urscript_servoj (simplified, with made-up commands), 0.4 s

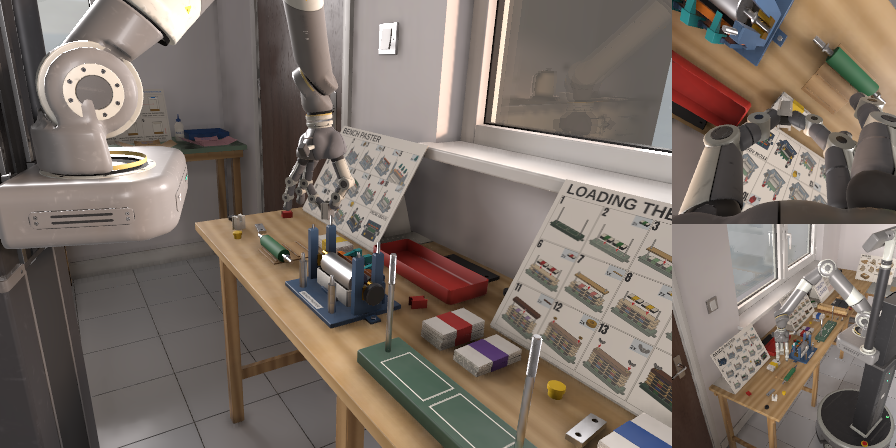R joints -19 40 33 107 -54 50 -77, 461 354 146, 10 -6 -99, -77 63 -11, 10, tips 0 -17 175, 30 94 176, 0 16 177, -30 94 176. Torso joints 755. Base. Camera 236 -723 463, 21 92 -32, 98 -22 2
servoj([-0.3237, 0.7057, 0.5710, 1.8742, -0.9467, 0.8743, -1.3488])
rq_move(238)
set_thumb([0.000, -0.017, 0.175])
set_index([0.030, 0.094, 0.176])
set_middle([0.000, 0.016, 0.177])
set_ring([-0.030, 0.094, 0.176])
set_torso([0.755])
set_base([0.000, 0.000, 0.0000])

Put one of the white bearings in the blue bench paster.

servoj([-0.2211, 0.5598, 0.5749, 2.0187, -0.8179, 0.8583, -1.1831])
rq_move(255)
set_thumb([0.000, -0.001, 0.168])
set_middle([0.000, -0.010, 0.164])
set_base([0.000, 0.000, 0.0003])
